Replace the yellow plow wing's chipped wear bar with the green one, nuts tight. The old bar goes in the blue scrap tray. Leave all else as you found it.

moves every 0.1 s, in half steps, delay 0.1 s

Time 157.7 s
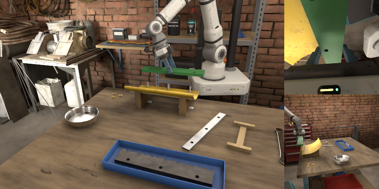C526 R535597517539591485537500593060e580496567

R484532493
R493532497
R496530498
R498526499
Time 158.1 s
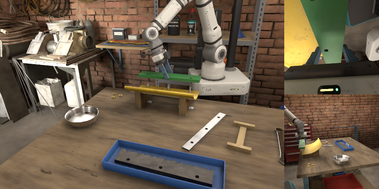C526 R532604516539591484537500593060e575499564

R500522500
R502520501
R502516501
R500512500
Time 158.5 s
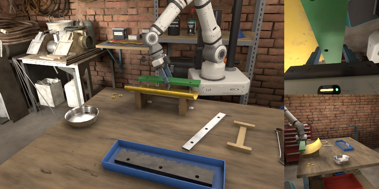C526 R532609516539591485537500593060e573500563

R498508499
R500504500
R500500500
hold
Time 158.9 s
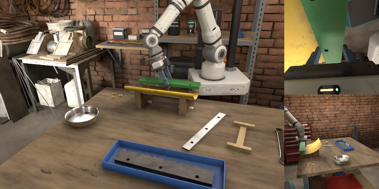C526 R532611516539591484537500593060e572500562

hold
R500510500
R500522500
R500526500
R498522499
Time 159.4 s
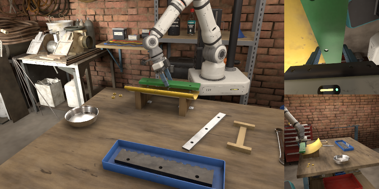C526 R532614516539591484537500593060e570501561

R500516500
R500512500
R500506500
hold
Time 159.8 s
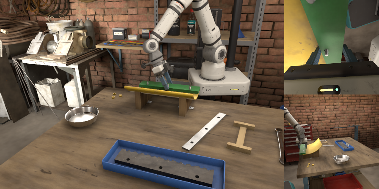C526 R532617516539591484537500593060e569502560

hold
R500502500500498500516
hold
hold
hold
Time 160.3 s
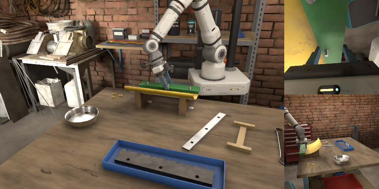C526 R531617516539591484537501593069e569502560

hold
hold
hold
hold
R500464500
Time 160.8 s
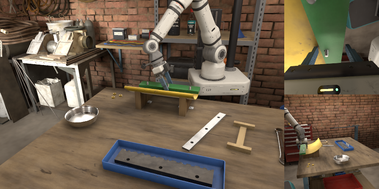C526 R532617516539591484536500593076e569502560

R501428498500502500470
R506404487502506501500
R513408471504512502500
R519432452507522503500
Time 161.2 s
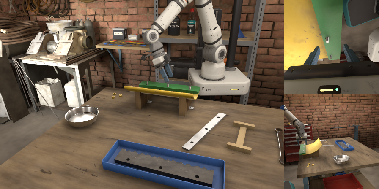C526 R533601513538591484540500592057e577498564

R526460441508532506500
R525480439510536507500
R524490441510538507500
R522494440508538508500
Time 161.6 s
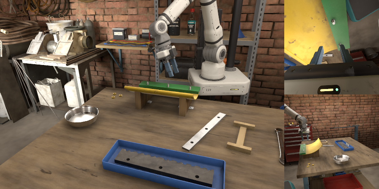C526 R538595501529594482561496579046e584496563

R522496440506538507500
R522496440506538507500
R522498440504540506500
R524500441502540505500
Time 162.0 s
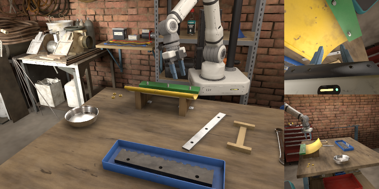C526 R542594488519596480581496559046e588495561

R524500441502540505500
R522500440502540505500
R522500440502540505500
R521500442500538504500
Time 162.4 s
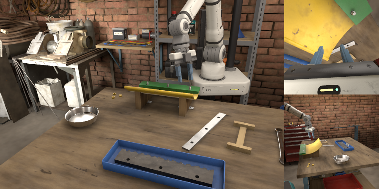C526 R547594476509597477594499534046e590496557

R524500441498538504500
R524500441498540504500
R524502441496540505500
R522506440496540505500
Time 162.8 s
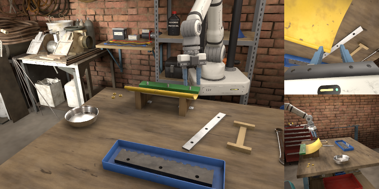C526 R552595463500597475600502507046e592497552

R521508442494540504500
R521514442494540504500
R522518444492540503500
R522524446492538503500
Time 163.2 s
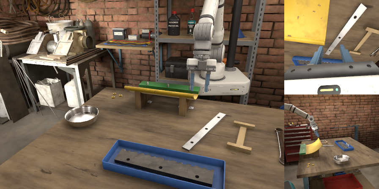C526 R557597451489596472598504478046e594500545

R518532449492538503500
R516538454490538502500
R513546460488538501500
R512554468488538503500
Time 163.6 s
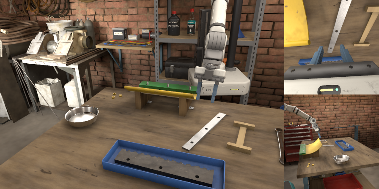C526 R560605442480593470588504453046e595504536

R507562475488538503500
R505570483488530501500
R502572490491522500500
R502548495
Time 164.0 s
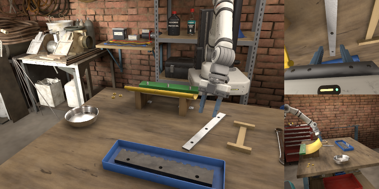C526 R561619438472591469576501435046e596509528

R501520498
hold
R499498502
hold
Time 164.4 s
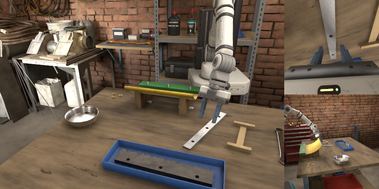C526 R561622437472591469575500434046e595510526

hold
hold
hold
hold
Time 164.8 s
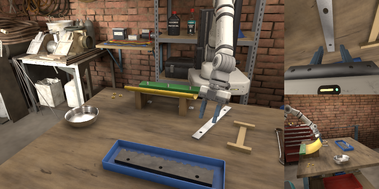C526 R561621437472591469575500434046e595510526

hold
R513488519
R531476540500502500500
R548476560
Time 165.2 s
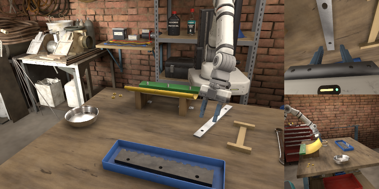C526 R564619441472591469575500434046e597507530

R553492567
R550512561500500500500
R537522549
R520518529
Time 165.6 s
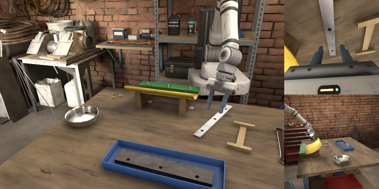C526 R574620453471590468575500433046e602502538

R508508512
hold
hold
R502518501
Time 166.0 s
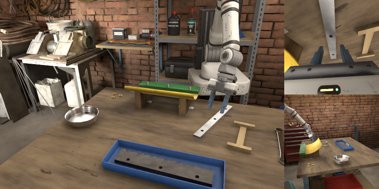C526 R575621455472591469574500433046e602502538

R503536503
R503544503
R501538503
R499530502
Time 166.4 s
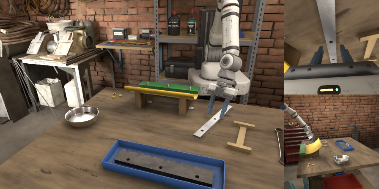C526 R576629455472591469574500433046e602504533

R500522500
R500514500
R500508500
hold
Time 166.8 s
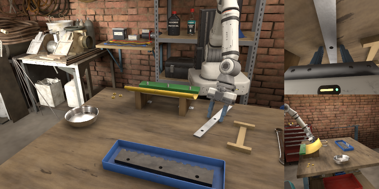C526 R575632455472591469574500433046e601506531

hold
R500498500500500500468
hold
hold
hold
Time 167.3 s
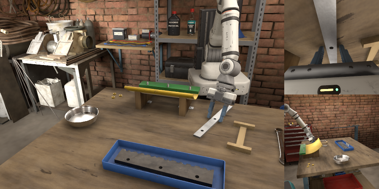C526 R575632455472591469574500433034e601506531

hold
hold
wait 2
R500478500
R500452500
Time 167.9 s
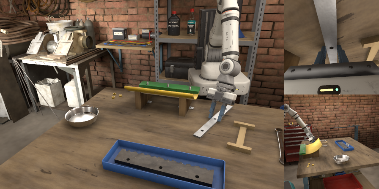C526 R575632455472591469574500433030e601506532

R499422502498506499500
R498404505497514501500
R494400508499524502500
R488402512500534500500
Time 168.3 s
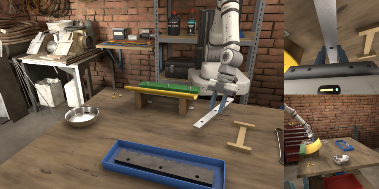C526 R575617456470591471570500428030e603500542

R482408516500538500500
R475410522499538502500
R469416530499538502500
R460424537499540502500
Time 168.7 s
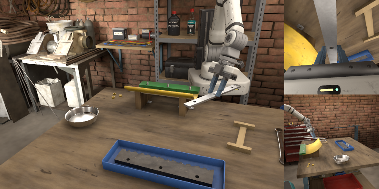C526 R571599460463591480549501413030e604496551

R450436544499540502500
R442448551499538502500
R437464558500538500500
R433478562500540500500
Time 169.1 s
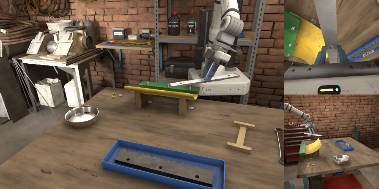C526 R561587469459591491522500403030e603494558

R431492562499540502500
R432500564499538502500
R435510563500538500500
R436518561500538500500
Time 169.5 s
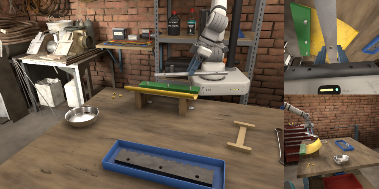C526 R547586482458591502494500400030e600494560

R441534555502538501500
R448548549501536503500
R463562534501528503500
R480564522500518500500
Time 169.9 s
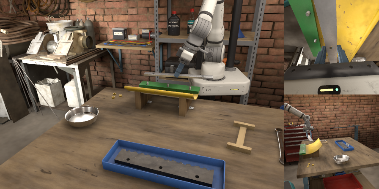C526 R535594493460591514468500405030e595495556

R494540508
R498514504
hold
hold
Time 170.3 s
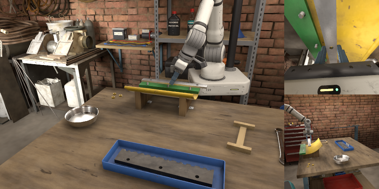C526 R533602495461591516463500407030e593497553

R498496519
R494496539
R491494551
R490494548
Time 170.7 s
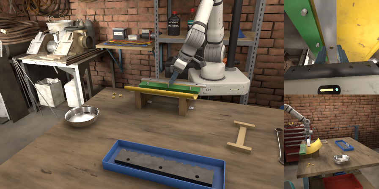C526 R532602500461591516463500407030e594495557

R491498544
R490500542
R491502535
R494506533
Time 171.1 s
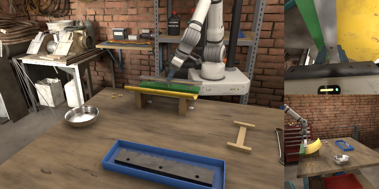C526 R530603509461591516463500407030e595494562

R497514523
R498520514
R499520506
R501518503
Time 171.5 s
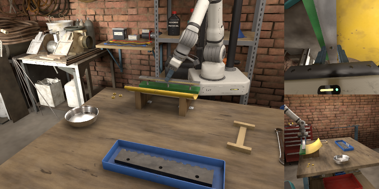C526 R529606513461591516463500407030e594494562

R502514501
R501512498
R501510498
R500506500
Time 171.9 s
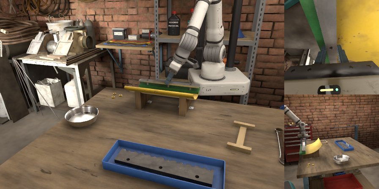C526 R529610513461591516463500407030e592495560

R500502500
hold
hold
hold
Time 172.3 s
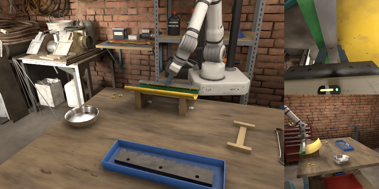C526 R529611513461591516463500407030e592495559

hold
hold
R502496501
hold
hold
R502496501
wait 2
R500502500
R500510500
R502512501
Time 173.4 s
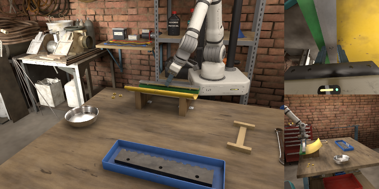C526 R529612513461591516463500407030e591495559

R502508501
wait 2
R500498500
hold
R500502500499500502516
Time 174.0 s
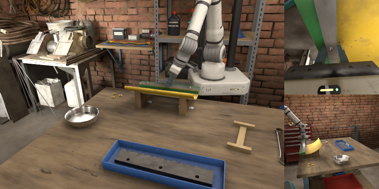C526 R529614513461591516463500407030e591495558

hold
hold
hold
hold
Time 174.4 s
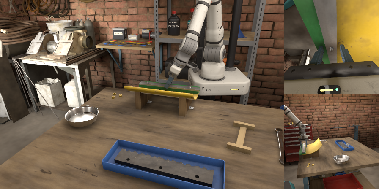C526 R529614513460591516463500407046e591495558

hold
R492468503501498498481
R483440503497496497500
R464440508488488493500
R447464512478482490500
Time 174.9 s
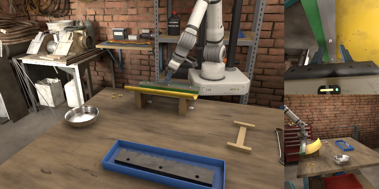C526 R526605514462592511467498406036e593494564

R435482513475476491500
R433486512476472496500
R432490511478468501500
R424494513482468505500
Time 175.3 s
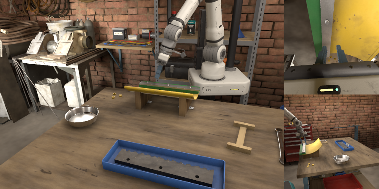C526 R514602516466594491481484403027e592493569

R415496519491466509500
R409496523502466514500
R405496528511468514500
R404498530518468514500
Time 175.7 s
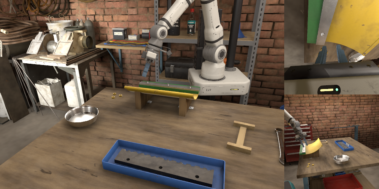C526 R493601521463591479508481402027e583495570

R402502529519468513500
R404504530519468511500
R410508530522470505500
R417512529524472500500
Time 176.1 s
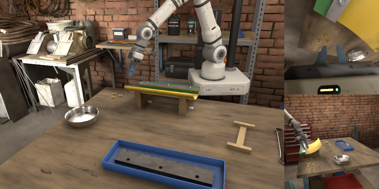C526 R474602527461591483531496405027e570500568

R430518524522476490500
R443522521521478483500
R453526518519480478500
R460532517518480473500
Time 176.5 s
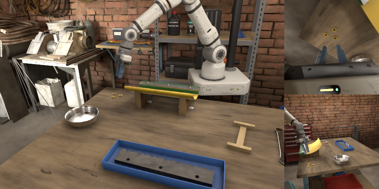C526 R461607532473596492547505412027e555508565

R468538514515482472500
R475546511513482471500
R483556510509486474500
R489562506505490478500
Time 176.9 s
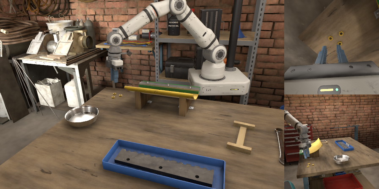C526 R456616534494600499558503419027e541521562

R494544504503494488500
hold
R502498501500500500500
hold
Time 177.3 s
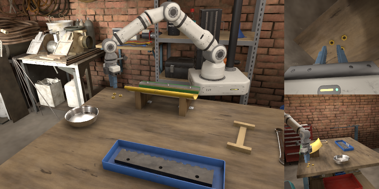C526 R455621535500600500561500421027e537526561

R500504500
R501520498
R503536499
R500542500
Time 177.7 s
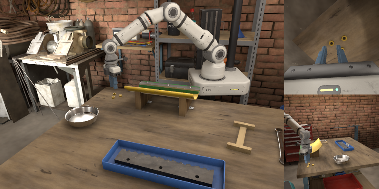C526 R455625535500600500560500420027e536527560

R500536500
R500532500
R500524500
R500514500
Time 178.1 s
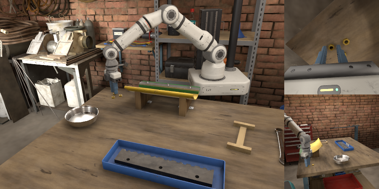C526 R455632535500600500560500420027e534530560

R500506500
hold
hold
R500500500500500500481
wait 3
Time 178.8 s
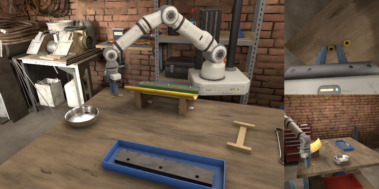C526 R455633535500600500560500420027e533530560

hold
hold
hold
hold
hold
